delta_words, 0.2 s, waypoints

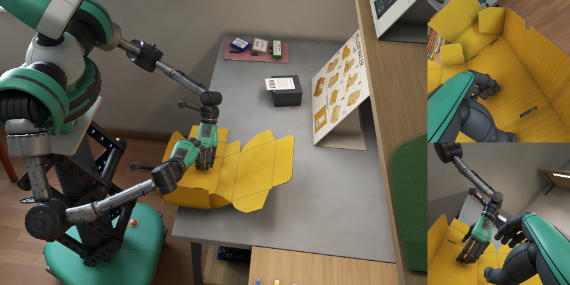R -91 1013 977, 17 85 49, 27 -52 81, 49, tips 15 14 124, 21 78 125, 4 78 125, -12 78 122, -28 80 109. L -53 1183 1143, -4 100 0, 14 0 99, 76, tips 15 -2 125, 21 -92 126, 4 -93 125, -12 -92 122, -27 -92 108. Base. Camera 2000, -1 70 72, 100 1 0

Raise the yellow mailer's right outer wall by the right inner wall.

R right 6 down 7 away 4 tipnear 16 ccw 6 tipleft 5 close 2t500502500i500500500m500501500r500500500l500500500 L left 3 down 13 away 8 tipaway 3 tipleft 1 close 15t501499499i500500500m501514501r500500500l500498500 B500500500
